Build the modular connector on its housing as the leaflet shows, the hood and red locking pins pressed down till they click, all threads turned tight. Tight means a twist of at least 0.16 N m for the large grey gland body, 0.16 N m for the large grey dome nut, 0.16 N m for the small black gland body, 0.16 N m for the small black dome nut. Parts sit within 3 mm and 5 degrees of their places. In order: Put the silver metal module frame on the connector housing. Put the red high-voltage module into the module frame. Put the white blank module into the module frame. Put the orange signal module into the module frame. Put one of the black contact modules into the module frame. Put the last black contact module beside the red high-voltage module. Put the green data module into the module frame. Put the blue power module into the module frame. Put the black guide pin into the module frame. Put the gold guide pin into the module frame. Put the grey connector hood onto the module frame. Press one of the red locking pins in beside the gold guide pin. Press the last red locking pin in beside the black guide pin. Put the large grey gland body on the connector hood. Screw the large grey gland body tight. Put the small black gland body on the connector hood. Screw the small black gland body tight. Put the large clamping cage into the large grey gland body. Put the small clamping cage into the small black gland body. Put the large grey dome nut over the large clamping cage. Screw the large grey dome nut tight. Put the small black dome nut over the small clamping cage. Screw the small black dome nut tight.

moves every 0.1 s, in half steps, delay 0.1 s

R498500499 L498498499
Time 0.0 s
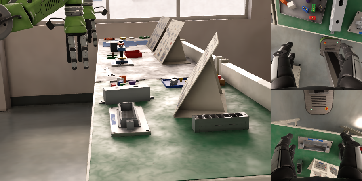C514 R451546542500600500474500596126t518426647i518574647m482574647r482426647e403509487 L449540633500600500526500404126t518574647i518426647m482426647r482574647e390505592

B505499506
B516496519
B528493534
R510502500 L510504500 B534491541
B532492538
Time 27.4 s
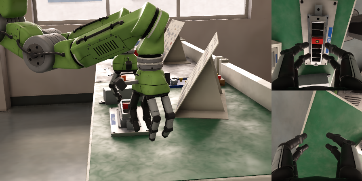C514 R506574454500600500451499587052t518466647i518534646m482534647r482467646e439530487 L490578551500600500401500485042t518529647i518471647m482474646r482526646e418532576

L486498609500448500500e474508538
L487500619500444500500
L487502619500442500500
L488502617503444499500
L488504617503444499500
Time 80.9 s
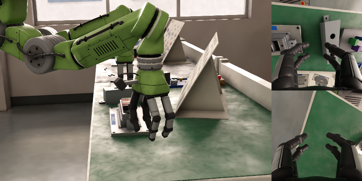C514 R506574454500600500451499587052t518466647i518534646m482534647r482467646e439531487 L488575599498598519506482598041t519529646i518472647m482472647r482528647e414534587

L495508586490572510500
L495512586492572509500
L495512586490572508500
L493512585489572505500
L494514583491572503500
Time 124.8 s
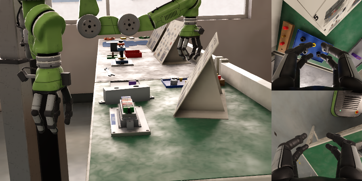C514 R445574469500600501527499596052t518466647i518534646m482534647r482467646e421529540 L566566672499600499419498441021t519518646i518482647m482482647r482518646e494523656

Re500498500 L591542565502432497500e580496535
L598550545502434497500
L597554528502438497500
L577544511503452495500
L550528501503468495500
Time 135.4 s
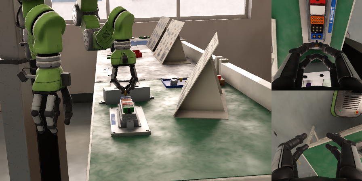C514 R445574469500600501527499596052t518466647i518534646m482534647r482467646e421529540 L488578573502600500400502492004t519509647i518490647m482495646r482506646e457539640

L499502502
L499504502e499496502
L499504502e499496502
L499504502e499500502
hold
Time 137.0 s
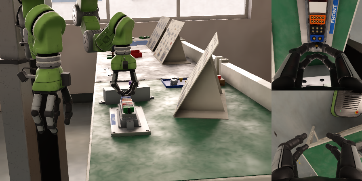C514 R445574469500600501527499596052t518466647i518534646m482534647r482467646e421529540 L488582573502600500400502492004t519509647i518490647m482495646r482506646e456540641

L498502503500502500500t500490495i499515493m500512494r500488494
L498502503500504500500t500497499i500505498m500504498r500496498
L499502502502500501500t500501500i500499500m500499500r500501500
L499498502502496501500t500502500m500499500r500501500
L501482503500498500500t500502500i500499500m500499500r500502500
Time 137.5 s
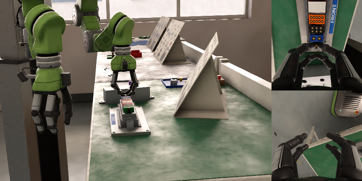C514 R445574469500600501527499596052t518466647i518534646m482534647r482467646e421529540 L488582573501600501400501492008t519511647i518487647m482493646r482508646e456540640

L498466506500504500500t500502500i500498500m500498500r500502500
L499464519500520500500t500505500i500495500m500493500r500506500
L500470536500540500500t500510499i500490499m500487500r500512500
L502476554500556500500t500514500i500486500m500482501r500516501
L503480570502566501500t500516500i500484500m500480501r500519501
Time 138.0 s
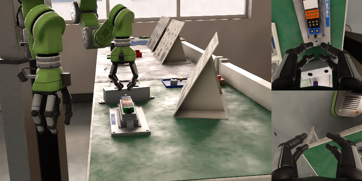C514 R445574469500600501527499596052t518466647i518534646m482534647r482467646e421529540 L488575580502600500402502519028t519522646i518478647m482481646r482519646e454537645

L504488575502572501500t500517500i500483500m500480500r500519500e475506544
Re500502500 L504494575502572501500t500515500i500485500m500483500r500517500e471512543
L503504577502572501500t500509500e466510542
Re500500500 L503510577503572499500e463510540
Re500498500 L503518574504572501500e459514535
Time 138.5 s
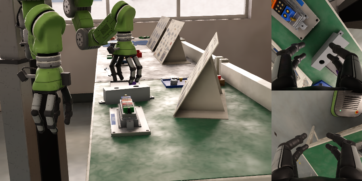C514 R445574469500600501527499596052t518466647i518534646m482534647r482467646e421530540 L489574600501600499435501576067t519542647i518459647m482459647r482541647e445540657

Re500494500 L502518572503568502500e456512528
L499516558502552501500e462508520
L500510539503536499500
L499506523503522499500
L498504513502512501500
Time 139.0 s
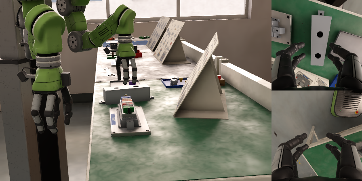C514 R445574469500600501527499596052t518466647i518534646m482534647r482467646e421529540 L489577613500600500473500596067t519542647i518458647m482458647r482542647e437542662

hold
L501500503
hold
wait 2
L499514502
L499530504498498499500
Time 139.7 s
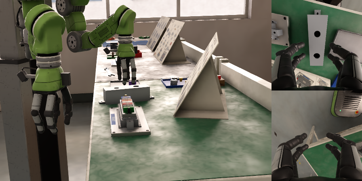C514 R445574469500600501527499596052t518466647i518534646m482534647r482467646e421529540 L488577613500600500475500597067t519542647i518458647m482458647r482542647e436543662

L499534504
L499530502
L499526502
L499524502
L500514500
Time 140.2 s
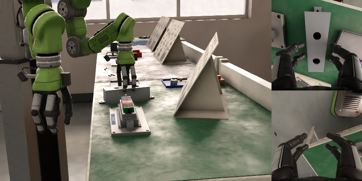C514 R445574469500600501527499596052t518466647i518534646m482534647r482467646e421529540 L488586614500600500474500597067t519542647i518458647m482458647r482542647e435549663

L500504500
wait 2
Lt500497500i500503500m500503500r500497500
Lt500491500i500508500m500508500r500492500
Lt500488500i500512500m500512500r500488500
Lt500496499i500506499m500506499r500494499
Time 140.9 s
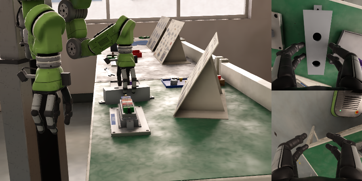C514 R445574469500600501527499596052t518466647i518534646m482534647r482467646e421529540 L488587614500600500474500597057t519536647i518463647m482463647r482537647e435550663

Lt500488497i500519495m500519495r500482495
Lt500477493i500534488m500534489r500467489
L503496499501496498500t500471490i500541484m500541484r500460484
L520484492501480498500
L540472484500462500500m500539485
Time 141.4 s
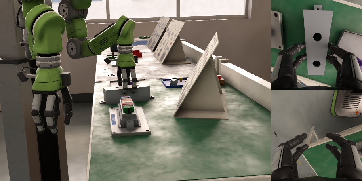C514 R445574469500600501527500596052t518466647i518534646m482534647r482467646e421529540 L490586613500600500468500595050t519533646i518467646m482467646r482533646e436549662

L561456471497444501500
L576446460498432499500
L582444444498430499500
L575446430498430499500
L550454413499436497500
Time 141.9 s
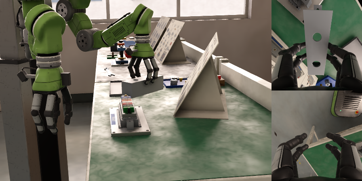C514 R445574469500600500527500596052t518466647i518534646m482534647r482467646e421529540 L510574601499600500420499560050t519533646i518467646m482467646r482533646e453536646

L524462398499440497500e561468440
L492470388498446499500e546484439
L466476387497450498500e529488443
L445480392497456498500e516490445
L433482396498462499500e508490445
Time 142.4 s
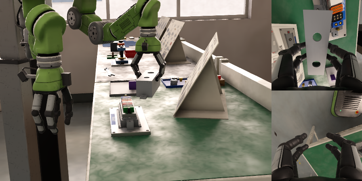C514 R445574469500600500527500596052t518466647i518534646m482534647r482467646e421529540 L507567572500600501401500514050t519533646i518467646m482467646r482533646e465530630

L427488402498468499500
L425494408496472499500
L440500428496480499500
L458504452497490501500
L475504473497496501500
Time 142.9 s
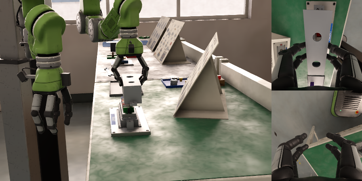C514 R445574469500600501527499596052t518466647i518534646m482534647r482467646e421529540 L492566550501600501400501492050t519533646i518467646m482467646r482533646e465526618

L486502488
L495500497
L497498501
hold
hold
L499496502
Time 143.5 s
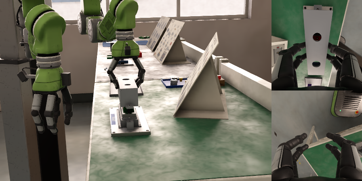C514 R445574469500600501527499596052t518466647i518534646m482534647r482467646e421529540 L490567548501600500400500491050t519533646i518467646m482467646r482533646e464527617

hold
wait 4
L498500503
L498504503
L498508503499498502500
L497508505
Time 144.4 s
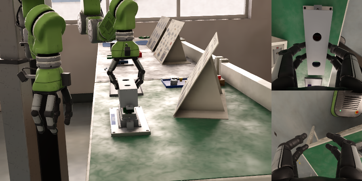C514 R445574469500600501527499596052t518466647i518534646m482534647r482467646e421529540 L490568548500600499400500491050t519533646i518467646m482467646r482533646e464528617

L497508505
L498508503
L499510502
L501508503
L501508503
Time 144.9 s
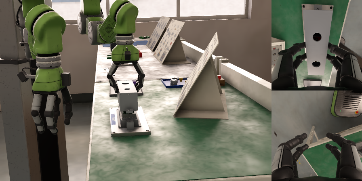C514 R445574469500600501527499596052t518466647i518534646m482534647r482467646e421529540 L490571548500600499400500491050t519533646i518467646m482467646r482533646e464530618

L499508502
L498508503
L498508503
L499508502
L499508502
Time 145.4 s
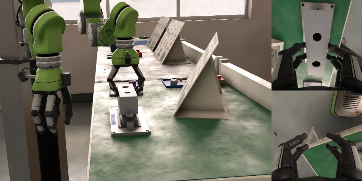C514 R445574469500600501527499596052t518466647i518534646m482534647r482467646e421529540 L490574548500600499400500491050t519533646i518467646m482467646r482533646e464531618

L501508503
L499510504
L498508503
L499508502
L499512502
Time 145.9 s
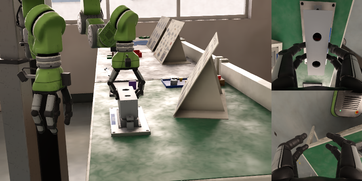C514 R445574469500600501527499596052t518466647i518534646m482534647r482467646e421529540 L490576548500600499400500491050t519533646i518467646m482467646r482533646e464533619

L498516503
L501520503
L499524504
L501524506
L501498503500500500500
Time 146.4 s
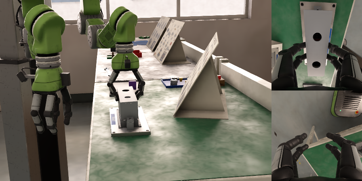C514 R444574469500600501527499596052t518466647i518534646m482534647r482467646e421529540 L490578548501600499400501491049t519532646i518467646m482467646r482532645e464534619

L498492503
hold
hold
hold
hold
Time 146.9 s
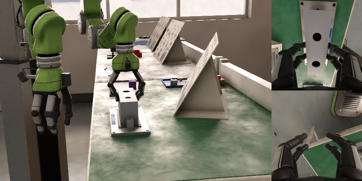C514 R445574469500600501527499596052t518466647i518534646m482534647r482467646e421529540 L490578548501600499400501491050t519532646i518467646m482466646r482532646e464533619

L498496503
hold
L498496503500500500500
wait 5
L498496503500502500500t500477493i500535488m500535488r500466489
L497494505t500490498i500516497m500516497r500485497
L497476505t500501500i500500501m500500501r500499500
L501458506500496500500t500501500i500499500m500499500r500501500
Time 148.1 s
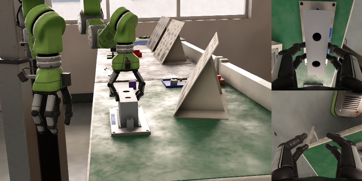C514 R445574469500600501527499596052t518466647i518534646m482534647r482467646e421529540 L490577548500600500400500492052t519533646i518465647m482465647r482533646e464533619

L515452510500492500500t500502499i500499499m500499499r500501499
L533466520500488500500t500502500i500498499m500498499r500502500
L561472532500478500500t500505501i500495500m500496500r500505501
L586472544501466498500i500496500r500505501
L598472555499458497500e525486512
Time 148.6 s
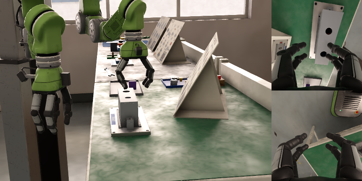C514 R445574469500600501527499596052t518466647i518534646m482534647r482467646e421529540 L503567554501600499403501474061t519538646i518462646m482462646r482537647e467526620

L597472564501452496500m500498500e526496515
L592474570501450496500r500501500e526496515
L587476574499450494500e524492519
L586478580499450494500e521494522
L582480585498452496500e520498524
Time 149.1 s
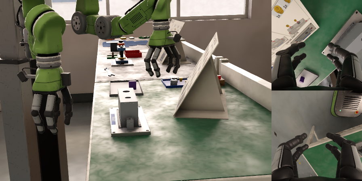C514 R445574469500600501527499596052t518466647i518534646m482534647r482467646e421529540 L528560573504600499425503434062t519539647i518461646m482461646r482539647e474524625

L576484591498456496500e520500524
L570486596501460496500e518498527
L563486603501466496500e515498527
L554488605499472497500e514500529
L549490609499478497500
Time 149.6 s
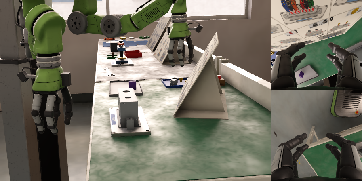C514 R445574469500600501527499596052t518466647i518534646m482534647r482467646e421529540 L546556600507600499453502412062t519539647i518461646m482460646r482539647e479524633

L544492610499482497500
L537494612501488498500
L532496616e514506529
Re501500498 L528498616e516512530
L526500617501504498500
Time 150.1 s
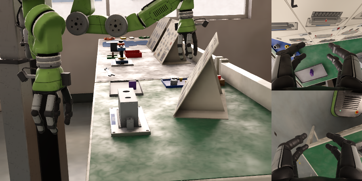C514 R445574469500600501527499596052t518466647i518534646m482534647r482467646e421529540 L556555631507600499461502408062t519539647i518461646m482460646r482539647e482524642

L525502616503506499500
L522508617503508499500
L528512616503508499500
L535516611503506499500e536500536
L549528599e544496535
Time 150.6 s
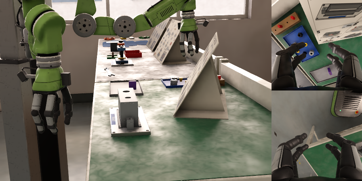C514 R445574469500600501527499596052t518466647i518534646m482534647r482467646e421529540 L563558662507600499456502410062t519539647i518461646m482460646r482539647e489525651

L563540582501498498500e552498533
L576554552499488497500
L587564525501476496500
L588570502499462494500
L582568486498452492500
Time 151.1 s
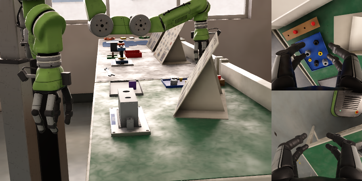C514 R445573469500600500527500596052t518466647i518534646m482534647r482467646e421529540 L584573675506600499472500404062t519539647i518461646m482460646r482539647e506525658

L561552481498456492500
L536532483500466493500
L518516488499480494500
L508508491501490496500
hold
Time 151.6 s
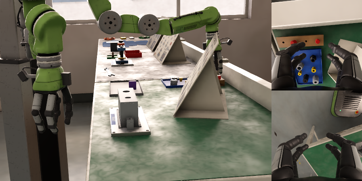C514 R445574469500600500527500596052t518466647i518534646m482534647r482467646e421529540 L594582672510600500499500400062t519539647i518461646m482460646r482539647e512525658

hold
hold
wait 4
L497498498
hold
hold
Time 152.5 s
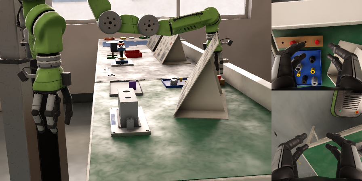C514 R445574469500600500527500596052t518466647i518534646m482534647r482467646e421529540 L594582672511599500499500400062t519539647i518461646m482460646r482539647e512526657

L498498499
hold
Lt500497500i500503500m500503500r500497500
Lt500492500i500508500m500508500r500492500
Lt500488500i500512500m500512500r500488500
Lt500488500i500512500m500512500r500488500
Lt500496500i500507500r500493500
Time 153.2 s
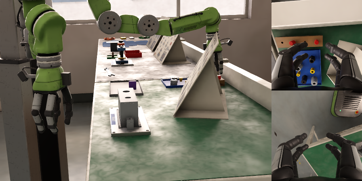C514 R445574469500600500527500596052t518466647i518534646m482534647r482467646e421529540 L594582672511599500499500400040t519527647i518471647m482471646r482528647e512525657

Lt500492498i500511498m500511498r500489497
Lt500498500i500502500m500501500r500498500
Lt500498500i500503500m500503500r500496500
Lt500489497i500516495m500516495r500484495
Lt500499501i500501501m500500501r500500501
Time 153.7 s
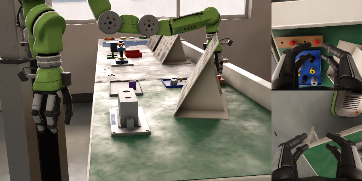C514 R445574469500600500527500596052t518466647i518534646m482534647r482467646e421529540 L594582672511599500499500400022t519520645i518482645m482482645r482517645e512525657

L497500501m500496501
L497514501500498500500m500492503
L499528502t500502500m500497501
L500530500r500501500
L500526500498500499500i500499500
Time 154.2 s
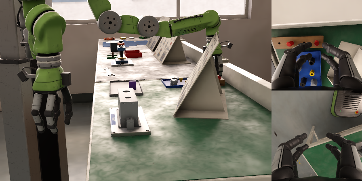C514 R445574469500600500527500596052t518466647i518534646m482534647r482467646e421529540 L594587672510599500500500400027t519522647i518479647m482478647r482522647e512527657

L498516499
L497504501500500500500
hold
hold
L497498501t500497500i500504500m500503500r500497500
Lt500495500i500506500m500505500r500494500
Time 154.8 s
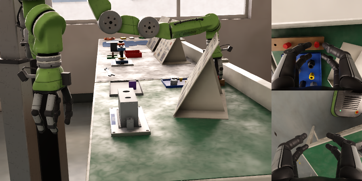C514 R445574469500600500527500596052t518466647i518534646m482534647r482467646e421529540 L594589672510599500500500400027t519522647i518478647m482478647r482522647e512528657

Li500506500m500505500
Lt500495500i500506500m500505500r500494500
Lt500495500i500506500m500505500r500494500
Lt500495500i500506500m500505500r500494500
Lt499500500i500501500m500505500r500494500
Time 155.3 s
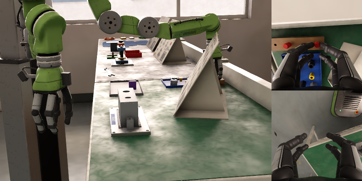C514 R445574469500600500527500596052t518466647i518534646m482534647r482467646e421529540 L594589672510599500500500400012t519514647i518486647m482486647r482513647e512528657

Li500501499m500505500r500494500
Lm500505500r500494500
Lm500505500
Lm500505500
Lt501493497i500510496m500508496r500491495
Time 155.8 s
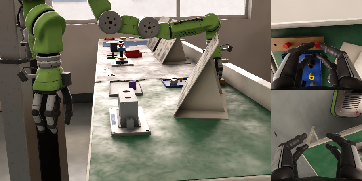C514 R445574469500600500527500596052t518466647i518534646m482534647r482467646e421529540 L594589672510599500500500400012t518515647i518487647m482492647r482506647e512528657

Lt501487494i500519491m500517490r500481489
Lt500482492i500525487m500523486r500475485
L498494499i500524488m500522487r500477486
L498478499t500484493
L497460501
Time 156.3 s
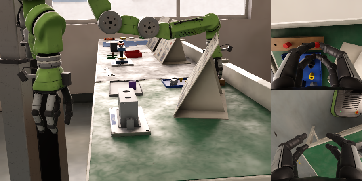C514 R445574469500600500527500596052t518466647i518534646m482534647r482467646e421529540 L594589672510599500500500400008t518513646i518489646m482494646r482504646e512527657

L488454504500504500500
L474456506500512500500
L446452509501524503500
L417446511501536503500e442510499
L398442503501542503500e432514497
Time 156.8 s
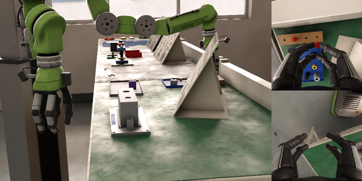C514 R445574469500600500527500596052t518466647i518534646m482534647r482467646e421529540 L586576673510599499487500401008t519513646i518489646m482494646r482504646e503527657

L391440489501542506500
L401442461501542506500
L414448434499542504500
L434458409499540504500
L455470392498536506500e469488467
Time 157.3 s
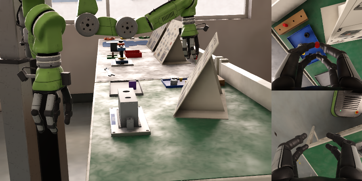C514 R445574469500600500527500596052t518466647i518534646m482534647r482467646e421529540 L561561663509600497450502413008t519513646i518489646m482494646r482504646e483526651

L469480382498534506500e486496467
L479488379499534504500e492496466
L481492376498530503500e495494465
L478496376496528502500e498496467
L471502379497526501500e494498469
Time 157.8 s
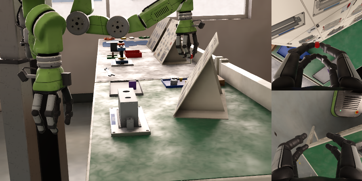C514 R445574469500600500527500596052t518466647i518534646m482534647r482467646e421529540 L555557630506600495427500432008t519513646i518489646m482494646r482504646e481525642

L464504379497522501500e491500470
L452506382497520501500e486502471
L441508392499520502500i501524488e481508475
Re501500498 L427510402497518501500i501524488e473518479
L412510413497516501500i501524488e465518488
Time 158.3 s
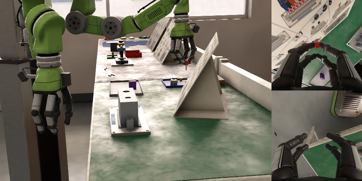C514 R445574469500600501527500596052t518466647i518534646m482534647r482467646e421529540 L543558599504600494415500448008t519513646i518489646m482494646r482504646e476527634

L399510428497516501500i502524488e453512502
L390512442497518501500i502524488e448508513
L384514457498520503500i502524488
L381516469498520503500i502524488
L378520480499524502500i502524488
